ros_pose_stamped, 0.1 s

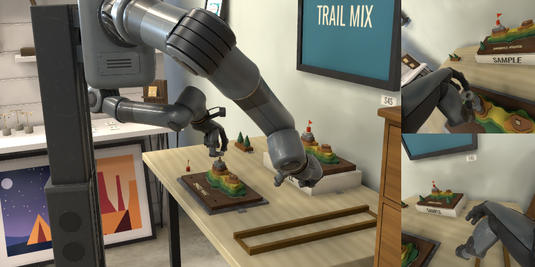R 461 -165 120, -16 65 -74, 97 24 0, 64, tips 17 6 124, 27 87 125, 6 87 125, -13 41 66. L 313 123 101, 13 -9 -99, -45 -89 2, 9, tips 17 -28 107, 25 -63 109, 6 -45 63, -14 -43 56. Base. Camera 111 -1261 566, 10 96 -27, 99 -11 -3
right_pose: {position: {x: 0.4611, y: -0.1649, z: 0.1198}, orientation: {x: -0.575, y: -0.735, z: -0.222, w: 0.284}}
right_gripper: {position: 0.0640}
right_thumb: {thumb_x: 0.0169, thumb_y: 0.0064, thumb_z: 0.1238}
right_index: {index_x: 0.0272, index_y: 0.0866, index_z: 0.1247}
right_middle: {middle_x: 0.0056, middle_y: 0.0872, middle_z: 0.1245}
right_ring: {ring_x: -0.0131, ring_y: 0.0406, ring_z: 0.0664}
left_pose: {position: {x: 0.3133, y: 0.1233, z: 0.1009}, orientation: {x: 0.970, y: -0.228, z: 0.074, w: 0.029}}
left_gripper: {position: 0.0094}
left_thumb: {thumb_x: 0.0169, thumb_y: -0.0281, thumb_z: 0.1071}
left_index: {index_x: 0.0254, index_y: -0.0631, index_z: 0.1087}
left_middle: {middle_x: 0.0056, middle_y: -0.0450, middle_z: 0.0632}
left_ring: {ring_x: -0.0136, ring_y: -0.0431, ring_z: 0.0561}
base: {forward: 0.0000, left: 0.0000, turn_left: 0.000}

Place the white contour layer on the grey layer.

right_pose: {position: {x: 0.4610, y: -0.1646, z: 0.1198}, orientation: {x: -0.574, y: -0.735, z: -0.223, w: 0.283}}
right_gripper: {position: 0.0639}
right_thumb: {thumb_x: 0.0168, thumb_y: 0.0066, thumb_z: 0.1238}
right_index: {index_x: 0.0276, index_y: 0.0864, index_z: 0.1248}
right_middle: {middle_x: 0.0056, middle_y: 0.0875, middle_z: 0.1245}
right_ring: {ring_x: -0.0134, ring_y: 0.0407, ring_z: 0.0659}
left_pose: {position: {x: 0.3136, y: 0.1233, z: 0.0998}, orientation: {x: 0.968, y: -0.237, z: 0.078, w: 0.025}}
left_gripper: {position: 0.0000}
left_thumb: {thumb_x: 0.0185, thumb_y: -0.0342, thumb_z: 0.1048}
left_index: {index_x: 0.0245, index_y: -0.0554, index_z: 0.1052}
left_ring: {ring_x: -0.0134, ring_y: -0.0432, ring_z: 0.0561}
